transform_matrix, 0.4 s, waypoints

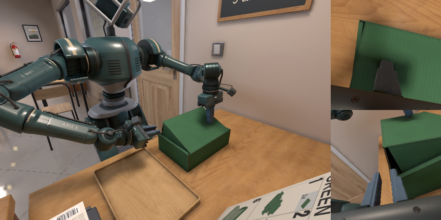R 375 -53 905, 5 97 -25, 94 -13 -32, 18. L 514 146 925, 8 0 -100, -13 -99 -1, 0. Base. Camera 798 -419 1235, -64 65 -40, 72 69 -2
right matrix: 0.343 0.938 0.051 0.375 0.214 -0.130 0.968 -0.053 0.915 -0.321 -0.245 0.905; gripper: 0.018
left matrix: 0.988 -0.130 0.080 0.514 -0.130 -0.992 0.000 0.146 0.080 -0.010 -0.997 0.925; gripper: 0.000
base: 0.000 0.000 0.000

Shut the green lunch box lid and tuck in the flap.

right matrix: 0.342 0.938 0.050 0.361 0.214 -0.129 0.968 -0.099 0.915 -0.320 -0.244 0.937
left matrix: 0.988 -0.137 0.077 0.510 -0.138 -0.990 0.000 0.147 0.077 -0.011 -0.997 0.903
